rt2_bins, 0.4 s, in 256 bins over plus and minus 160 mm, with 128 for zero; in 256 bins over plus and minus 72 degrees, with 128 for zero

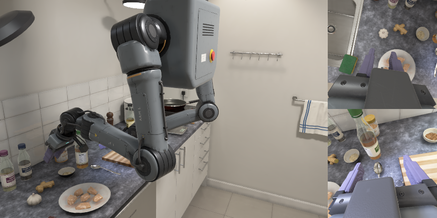R 473 -164 153, 86 1 -50, 1 -100 0, 94. L 434 226 255, 58 3 -81, 2 -100 -2, 36. Base. Camera -330 852 708, 41 -87 -28, -90 -43 1

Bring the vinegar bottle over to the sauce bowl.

0 176 163 106 128 121 129 0 129 89 117 127 148 116 157 128 128 128
